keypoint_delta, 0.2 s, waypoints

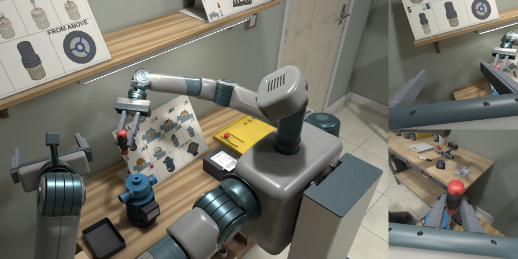R -259 790 957, -19 49 -85, -97 0 22, 33. L -357 543 647, -44 28 85, 89 3 45, 128. Base. Camera 1939, -1 61 79, 100 1 0

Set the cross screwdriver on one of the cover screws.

R507502498455500510518500498 L500500500 B500500500
